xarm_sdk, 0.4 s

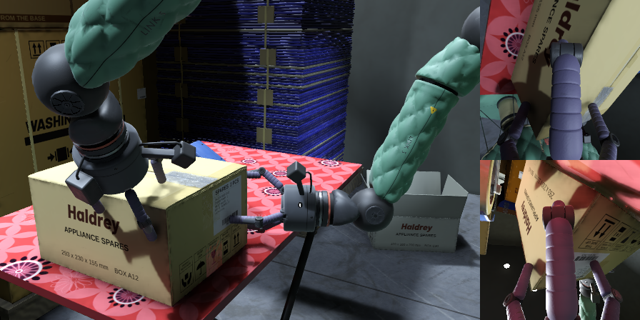R 541 329 83, 59 81 -1, -41 29 -86, 102. L 493 516 136, 41 -37 -83, 90 2 43, 102. Camera -102 693 392, 82 -49 -29, -51 -86 0
right.set_servo_cartesian([540.8, 328.9, 83.1, -90.3, 30.2, -36.0])
right.set_gripper_position(850)
left.set_servo_cartesian([493.0, 515.9, 135.9, 152.6, 20.1, 81.2])
left.set_gripper_position(850)

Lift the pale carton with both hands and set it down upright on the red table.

right.set_servo_cartesian([537.2, 339.0, 80.6, -89.6, 29.4, -33.7])
left.set_servo_cartesian([496.0, 504.5, 125.4, 151.8, 22.0, 80.4])
